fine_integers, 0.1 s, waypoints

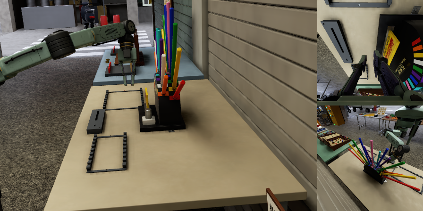R 806 61 959, -1 -41 -91, 100 -2 0, 18. Base. Camera 807 -1559 1351, 7 95 -30, 99 -9 -4
80644,6150,95906,20081,19765,-4252,1842,0,0,0

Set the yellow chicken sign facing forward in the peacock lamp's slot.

done
